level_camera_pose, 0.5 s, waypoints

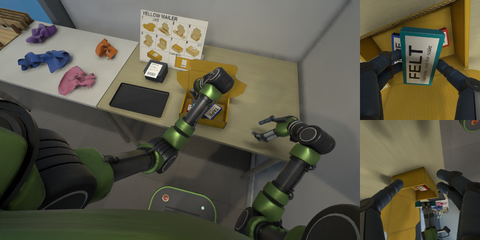R 361 669 326, -49 82 31, -54 0 -84, 55, tips 0 -37 146, 12 35 147, -12 35 147. L 108 671 482, 8 99 11, -79 -1 62, 49, tips 0 33 145, 12 -33 146, -12 -33 146. Base. Camera 806, 0 87 49, 100 0 0
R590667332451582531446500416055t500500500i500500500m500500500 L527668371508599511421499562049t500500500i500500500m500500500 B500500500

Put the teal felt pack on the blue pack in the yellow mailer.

L546680373510599510427500569034t500484496i500513497m500513497
